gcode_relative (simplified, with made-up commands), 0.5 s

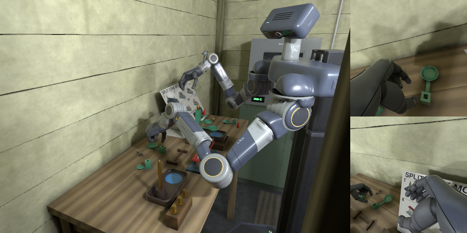R 456 -302 281, 6 70 -71, 100 -9 0, 44, tips 15 17 124, 21 76 126, 4 77 126, -12 77 122, -27 79 109. L 569 -3 83, -4 -38 -93, -100 9 0, 17, tips 15 -24 125, 15 -69 125, 6 -44 74, -10 -41 66, -21 -39 60. Base. Camera 340 925 547, 14 -93 -34, -99 -15 -1

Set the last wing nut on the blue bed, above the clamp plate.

T1 G91 G1 X0.0 Y0.0 Z0.0 A0.0 B0.0 C0.0 S44.2
T2 G91 G1 X51.6 Y7.9 Z-15.5 A0.2 B0.1 C20.5 S16.8
M100 (base) 0.2 0.3 0.0
